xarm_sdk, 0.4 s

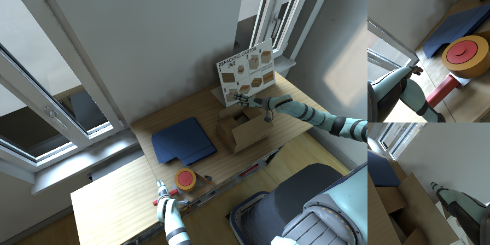R 540 -48 189, 29 10 -95, 90 31 31, 24, tips 47 87 62, 23 120 82, 4 129 85. L 386 509 65, 0 0 -100, -100 0 0, 81, tips 13 32 89, 18 -110 90, 4 -111 91. Base. Camera 140 478 983, 51 -21 -83, -48 -88 -7
right.set_servo_cartesian([539.9, -47.6, 188.8, 162.1, 0.0, 109.0])
right.set_gripper_position(257)
right.move_thumb(46.7, 87.4, 62.4)
right.move_index(22.6, 120.2, 81.6)
right.move_middle(3.8, 128.5, 85.3)
left.set_servo_cartesian([385.9, 508.7, 65.2, 179.9, 0.1, -89.8])
left.set_gripper_position(850)
left.move_thumb(12.7, 31.6, 89.0)
left.move_index(17.6, -110.1, 89.8)
left.move_middle(3.7, -110.8, 90.6)
base.move(0.0, 0.0, 0.0)

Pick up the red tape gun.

right.set_servo_cartesian([539.7, -47.7, 188.8, 162.1, 0.0, 109.0])
right.move_thumb(47.8, 87.2, 62.8)
right.move_index(22.4, 119.4, 82.3)
right.move_middle(3.2, 129.3, 85.4)
left.set_servo_cartesian([389.0, 503.0, 47.8, 179.9, 0.0, -90.5])
left.set_gripper_position(845)
left.move_thumb(12.7, 18.4, 98.4)
left.move_index(17.5, -92.3, 102.4)
left.move_middle(3.8, -92.8, 103.2)
base.move(0.1, 0.0, 0.0)
